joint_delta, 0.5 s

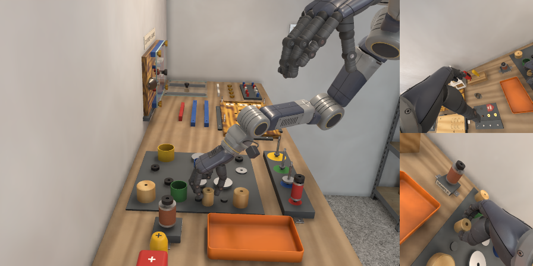R joints 30 28 -51 72 5 -57 28, 587 -187 38, 0 0 -100, 100 -9 0, 31, tips 15 24 124, 24 69 126, 6 70 125, -10 40 66, -21 39 60. L joints -59 93 52 97 -75 -97 -33, 506 106 461, 0 0 -100, -100 0 0, 96, tips 15 12 123, 21 -106 124, 4 -106 125, -13 -107 122, -28 -104 102. Torso joints 737. Base. Camera 821 569 574, -24 -88 -41, -97 24 4

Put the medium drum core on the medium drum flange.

R500499500504499497500481t501515497i499493499m500494498r500500495l501500496 B500500500
